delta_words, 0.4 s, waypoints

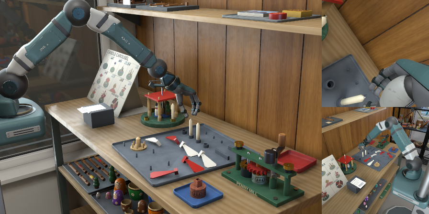R 102 525 1510, 18 96 -19, 84 -5 54, 21, tips 15 29 124, 24 65 125, 6 65 125. Base. Camera 637, -1 31 95, 100 3 0

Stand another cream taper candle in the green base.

R down 34 tipaway 0t500500500i500500500m500500500 B500500500
